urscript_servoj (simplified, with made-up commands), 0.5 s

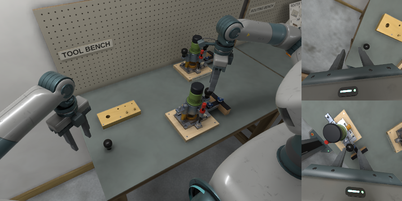R joints 94 52 -76 125 -78 103 29, 479 -250 193, 0 0 -100, 71 -71 0, 47. L joints 99 62 -90 120 98 -95 -92, 504 336 153, -1 0 -100, 49 -87 -1, 54. Torso joints 680. Base. Camera 38 309 761, 61 -34 -71, -49 -87 0
right: servoj([1.6392, 0.9094, -1.3202, 2.1823, -1.3610, 1.7902, 0.5138])
right: rq_move(162)
left: servoj([1.7349, 1.0833, -1.5776, 2.0929, 1.7073, -1.6557, -1.6126])
left: rq_move(148)
set_torso([0.680])
set_base([0.000, 0.000, 0.0000])

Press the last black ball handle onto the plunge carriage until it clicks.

right: servoj([1.7320, 1.0089, -1.3526, 2.1267, -1.3066, 1.8191, 0.3742])
left: servoj([1.6502, 0.8918, -1.6430, 2.0914, 1.6047, -1.5326, -1.4227])
set_base([0.000, 0.000, -0.0002])
